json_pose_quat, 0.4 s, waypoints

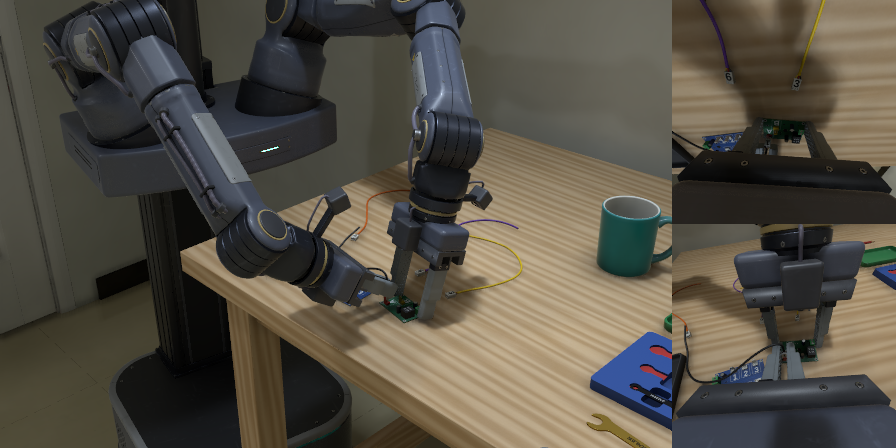R 625 3 33, 0 83 -55, 100 0 0, 7. L 646 34 14, 0 -25 -97, 100 -1 0, 59. Camera 1406 -527 602, -77 45 -45, 52 86 -3
{"right": {"position": [0.625, 0.003, 0.033], "rotation": [0.334, -0.624, -0.621, -0.336], "gripper": 0.007}, "left": {"position": [0.646, 0.034, 0.014], "rotation": [0.091, 0.704, 0.699, -0.090], "gripper": 0.059}}

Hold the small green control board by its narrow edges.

{"right": {"position": [0.625, 0.001, 0.025], "rotation": [0.330, -0.626, -0.623, -0.334], "gripper": 0.000}, "left": {"position": [0.646, 0.033, 0.013], "rotation": [0.091, 0.704, 0.698, -0.092], "gripper": 0.049}}
